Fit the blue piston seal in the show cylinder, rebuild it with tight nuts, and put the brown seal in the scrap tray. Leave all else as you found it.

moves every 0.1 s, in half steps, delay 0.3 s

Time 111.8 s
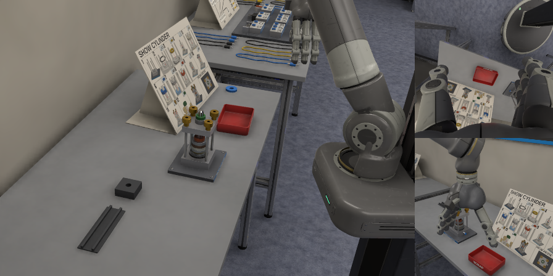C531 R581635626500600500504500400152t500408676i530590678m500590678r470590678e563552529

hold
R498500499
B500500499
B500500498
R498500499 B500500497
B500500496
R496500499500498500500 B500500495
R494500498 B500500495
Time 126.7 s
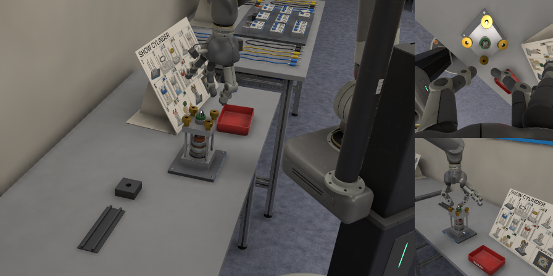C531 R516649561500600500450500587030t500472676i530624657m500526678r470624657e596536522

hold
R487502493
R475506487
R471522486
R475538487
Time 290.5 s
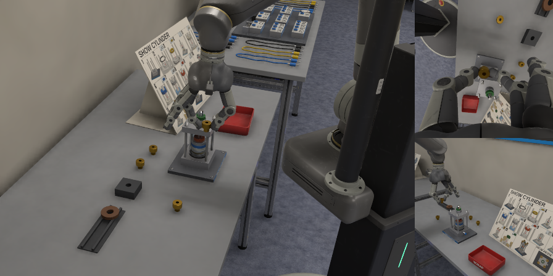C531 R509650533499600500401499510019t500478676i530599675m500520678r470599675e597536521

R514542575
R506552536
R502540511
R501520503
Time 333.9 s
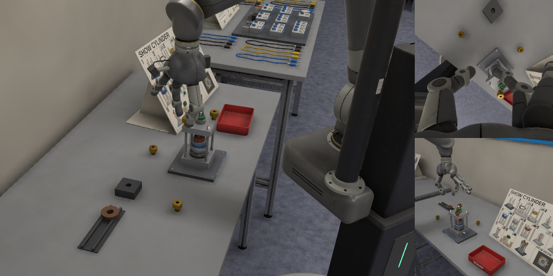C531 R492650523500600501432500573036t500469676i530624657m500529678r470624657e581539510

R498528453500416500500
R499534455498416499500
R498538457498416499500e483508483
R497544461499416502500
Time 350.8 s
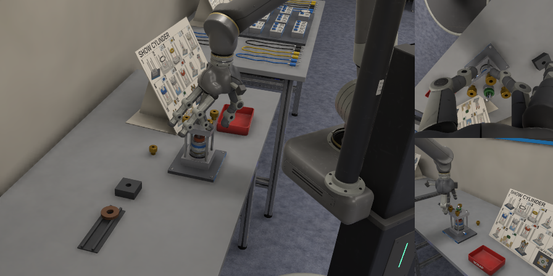C531 R513662546500600500413500450039t500473676i530624657m500535680r470625657e591536520

R456498480m500494499
R471500473m500498500
R498500470
R515500463m500501500
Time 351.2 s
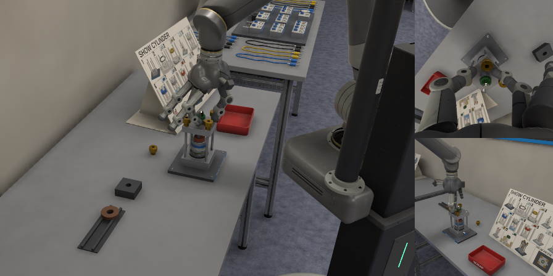C531 R505662547500600500413500451030t500472676i530624657m500525678r470625657e583538519

R515502450
R497500448t500507498
R488500462t500509498
R533500507t500510497
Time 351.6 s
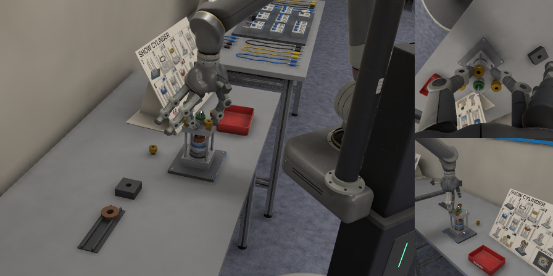C531 R507662541500600500413500451037t500465677i530624657m500525678r470625657e586537518

R586498551t500508498
R566498548t500502499
R503500520t500498501
R467502516
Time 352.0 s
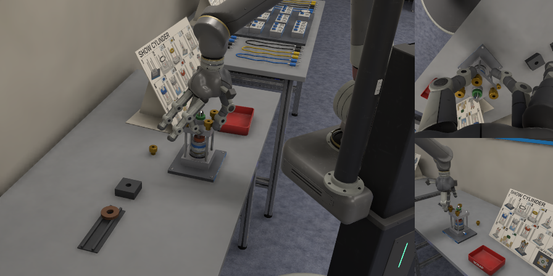C531 R517662543499600500413499451028t500475675i530624657m500526678r470625657e594536520

R466500530
R472498543
R475502536m500492499
R466502507t500499500m500489498
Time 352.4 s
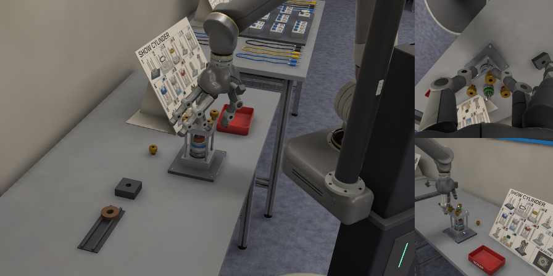C531 R512662546500600500413500450038t500473676i530624657m500535680r470625657e591537520

R455500482m500493499
R472500471m500498500
R498500470m500501500
R515498463
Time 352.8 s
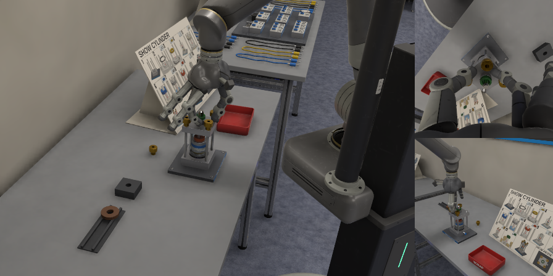C531 R505662547500600500413500451029t500472676i530624657m500524678r470625657e583538519

R515500452t500504499
R499500449t500507499
R483500458t500510498
R483500477t500510498
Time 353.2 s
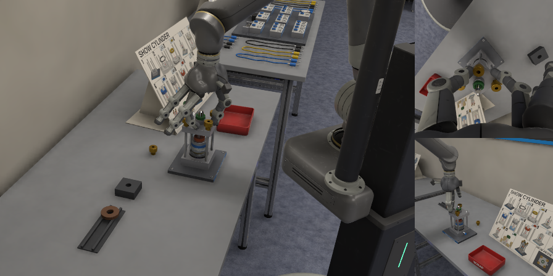C531 R507662539500600500413500451037t500465677i530624657m500525678r470625657e586537518

Rt500509498
Rt500502499
Rt500498500
R505500504t500497501
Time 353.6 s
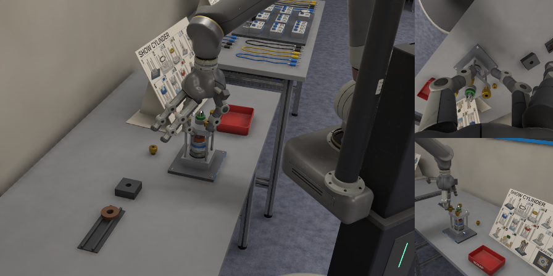C531 R505662535500600501413500451028t500474675i530624657m500525678r470625657e585538517

R551500530
R595500556
R566498548t500499500
R502498520
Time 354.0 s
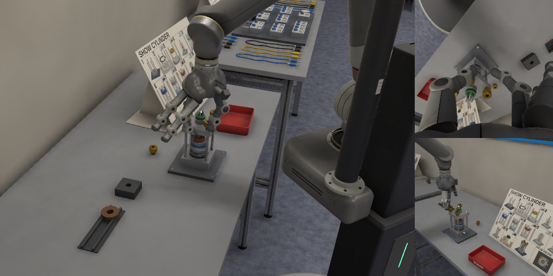C531 R512662539500600500413500451029t500473676i530624657m500526678r470625657e589537519

R468502514
R466500530
R468498544m500504501
R473502539m500494499
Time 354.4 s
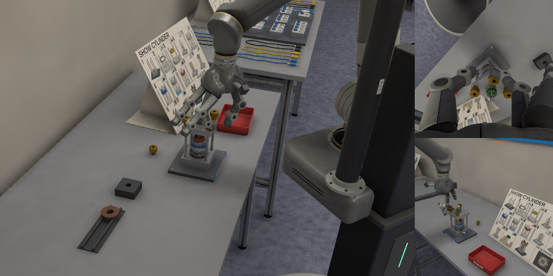C531 R516662543500600499413500450027t500472676i530624657m500523677r470625657e593536520

R480500510500496500500m500490498
R483500481502484501500m500493499
R492500474502454501500m500497499
R503502478500424500500m500499500
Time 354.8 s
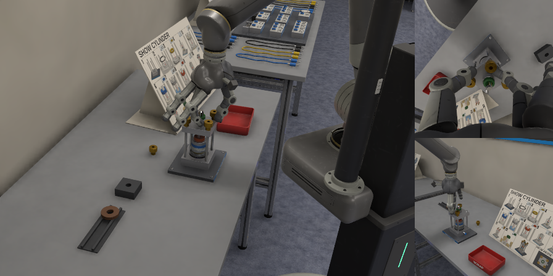C531 R510662549500600499414500449032t500472676i530624657m500528678r470625657e586537520

R507500487500410500500m500501500
R503500497500412500500t500503500m500498500
R500500500500444500500t500505500m500496500
R500500500500480500500
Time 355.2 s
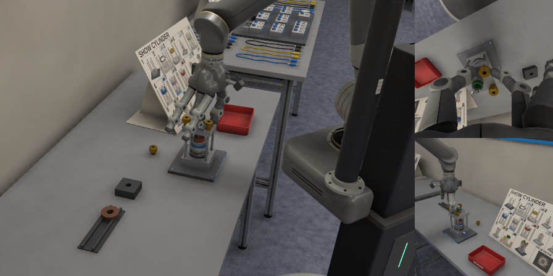C531 R510662544500600500457500410029t500472676i530624657m500525678r470625657e587537520

Rt500504500m500496500
R500500500500506500500t500501499
R500500500500536500500t500508497i500497503m500488495r500496504
R500500500500572500500t500514495i500494505m500479491r500493506e496500492
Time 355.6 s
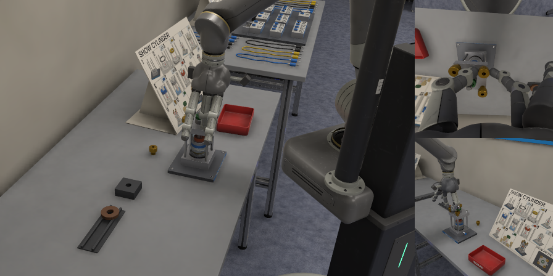C531 R510662544500600500473500404023t500476676i530624657m500522678r470625657e587537520

R500500500500588500500t500517494i500493506m500475489r500493506
R500498500500590500500t500515494i500492506r500492506
R502498501500590500500t500516494i500492506r500492506
R500498500500590500500i500492506m500476490r500492506
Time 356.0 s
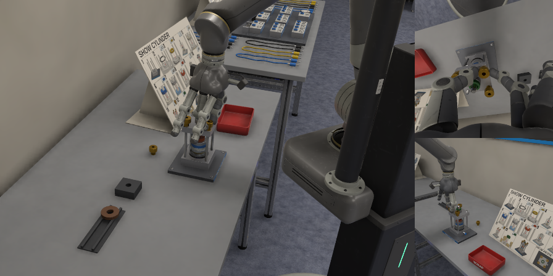C531 R509663544500600500433500425019t500478675i530619661m500520677r470619662e587537519

R500498500499590502500i500492505r500492505
R500498500499590502500i500492505r500492505
R502498501500590500500i500492505r500492505
R500498500500586500500t500512495m500480492r500494503
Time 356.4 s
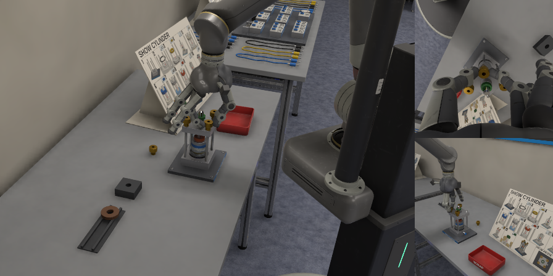C531 R509663545500600500400500494018t500478675i530609669m500520677r470608669e587537519

R500498500500554500500t500505499i500501500m500492498r500501500
R500498500500520500500t500499500i500505497m500501500r500505497
R500500500t500498500m500502500
Rt500497500m500503500
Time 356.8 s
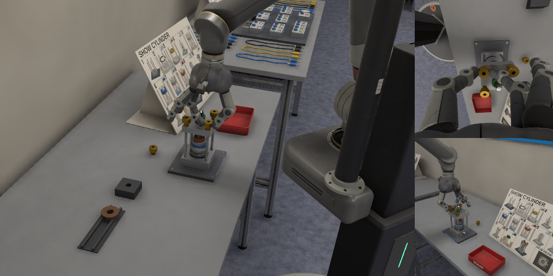C531 R509662545500600500409500542019t500478675i530604672m500520677r470603673e587537519

Ri500501499
hold
Ri500504497r500504497
Rt500499500i500510493m500501500r500510493
Rt500498500i500512491m500502500r500513491
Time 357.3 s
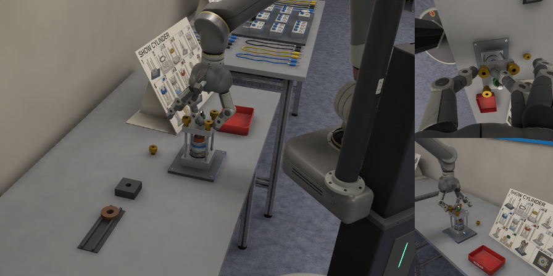C531 R509662545500600500410500544026t500474676i530608669m500523678r470608670e587537519

Ri500511492r500511491
Ri500507494r500507494
Ri500504496r500504496
R500498500i500502498r500503498
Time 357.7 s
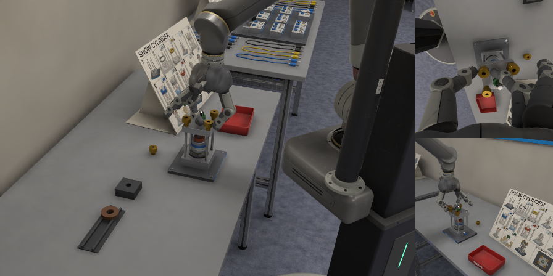C531 R509663545500600500410500544029t500473676i530620661m500525678r470620661e587537519

R500490500
R502478501r500501499
R503466499i500501500
R497458501500498500500t500498500m500502500
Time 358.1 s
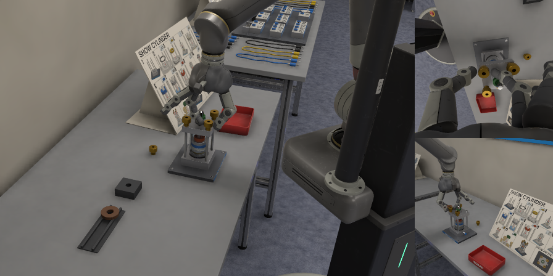C531 R509662545500600500410500544030t500472676i530624657m500525678r470625657e587537519

R472450513500490500500
R443448529501478498500t500497500m500503500
R418470539501468498500e418516480
R403500547500462500500
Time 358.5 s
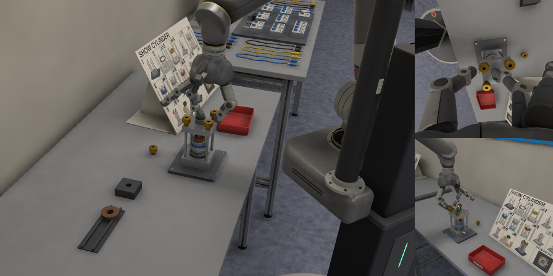C531 R507652546499600500409499540032t500471676i530625657m500527678r470624657e591537520

R401526548500460500500
R408544550500458500500
R421564544499456502500
R432582536501458503500
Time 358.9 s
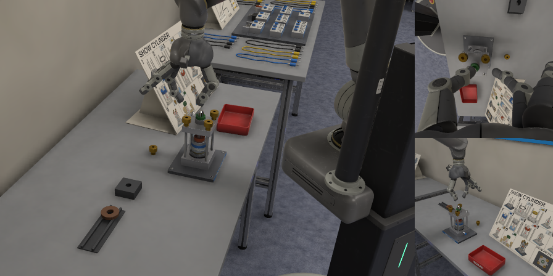C531 R490649554500600500402500518036t500469676i530625657m500528678r470625657e569542517

R448598526501460503500
R464606519501460503500
R478600514501466504500e449540518
R489590507499474504500
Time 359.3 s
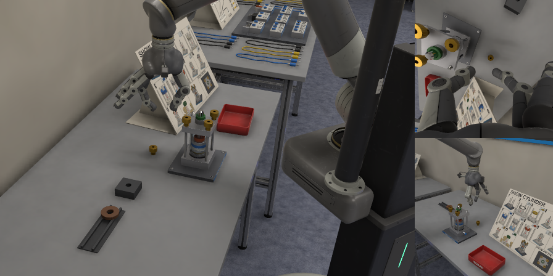C531 R473665562501600500401501485036t500469676i530625657m500529678r470625657e548553521

R497568501501482503500
R501546503501490503500
R502522501
R500506500499498502500
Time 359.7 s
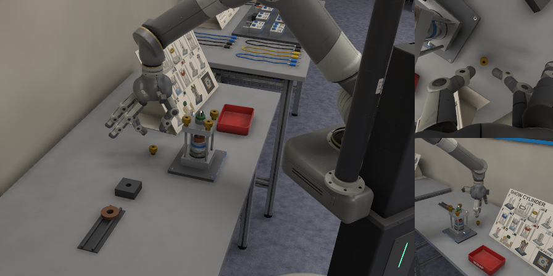C531 R469687565501600500408501461036t500469676i530625657m500529678r470625657e539562525

hold
hold
hold
R500520500
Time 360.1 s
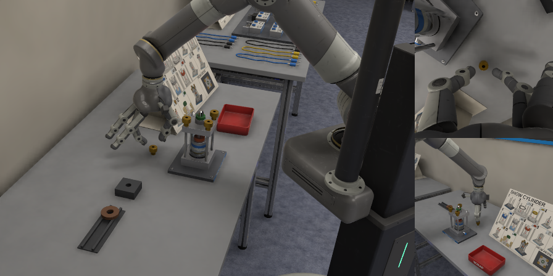C531 R469690565500600500409500459036t500469676i530625657m500529678r470625657e538562526

R501538498
R501542498
R500532500t500504500m500496500
R502518501t500505500
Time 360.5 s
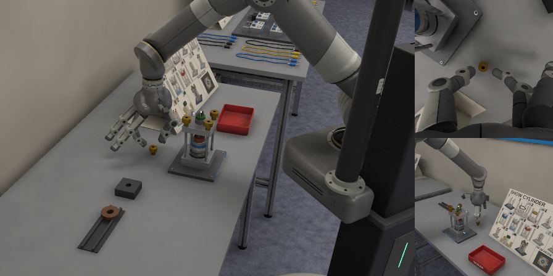C531 R469695564500600500409500459036t500469676i530625657m500529678r470625657e536564526

R500506500m500495500
Rt500505500m500495500
Rt500505500m500496500
Rt500505500m500496500
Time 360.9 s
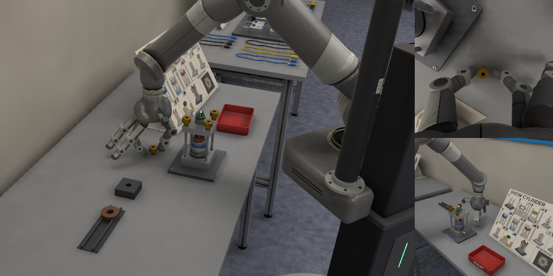C531 R469699565500600500409500459029t500473676i530625657m500525678r470625657e534566527

Rt500501500m500495500
Rt500501499m500497499r500500501
Rt500505498i500497503m500492497r500496504
Rt500509497i500493506m500487495r500493506
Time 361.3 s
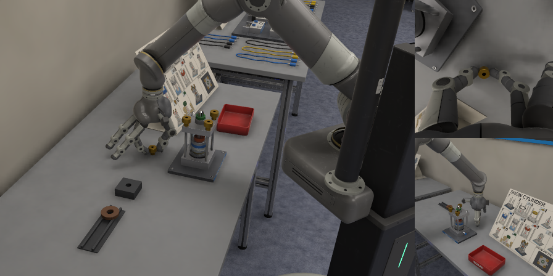C531 R469699564500600500409500459022t500476676i530625657m500521678r470625657e534566527

Rt500510497i500492506m500487495r500490508
Ri500492506m500487495r500491507
Ri500492506m500486495r500494504
Rt500509497i500492505r500497502
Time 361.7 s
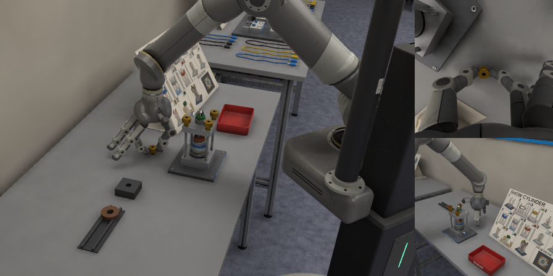C531 R469699564500600500409500459019t500477675i530617663m500520678r470613666e534566527

Ri500492505
R500498500i500492505
R500488500i500492505r500503498
R502474501i500492505
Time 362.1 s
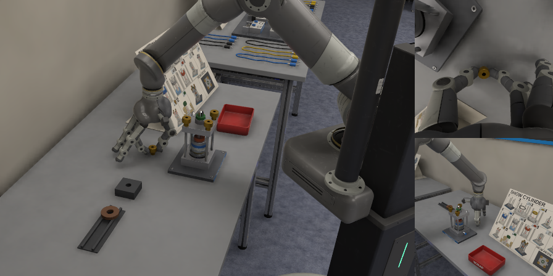C531 R469699564500600500409500459019t500478675i530609669m500520678r470605672e534566527

R503452499500490500500i500492504
R503432499500476500500e532470494
R508412501500462500500e544462496
R515400501501452498500i500497501r500502498
